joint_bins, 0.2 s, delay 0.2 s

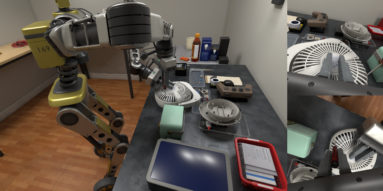R joints 109 53 -118 116 -86 73 -127, 393 -222 913, 1 0 -100, -11 99 0, 14. L joints 67 4 -111 94 -10 -58 -81, 450 -159 843, 74 -55 -39, -60 -80 0, 16. Torso joints 394. Base. Camera 179 -799 1271, 16 81 -57, 97 -25 -8

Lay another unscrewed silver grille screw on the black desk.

135 124 134 126 137 137 143 1 133 152 126 155 133 121 126 43 128 128 128 128
